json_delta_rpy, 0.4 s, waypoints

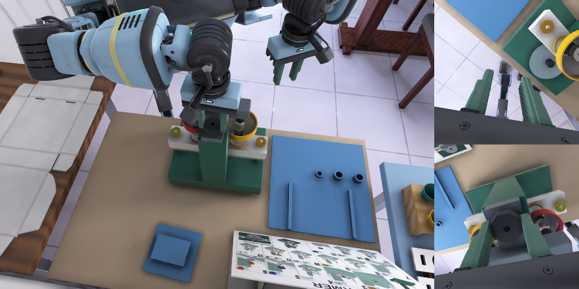R 522 -59 354, 1 -1 -100, -57 -82 0, 38. L 452 166 344, 0 0 -100, -4 -100 0, 35. Base. Camera 859 -180 871, -47 18 -86, 38 93 -1

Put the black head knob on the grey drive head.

{"right": {"position": {"x": -0.7, "y": 0.7, "z": 0.0}, "rotation": {"roll": 0.5, "pitch": -0.2, "yaw": -32.8}, "grip": 0.00}, "left": {"position": {"x": 0.1, "y": 0.0, "z": -0.3}}, "base": {"forward": 0.0, "left": 0.1, "turn_left": 0.0}}
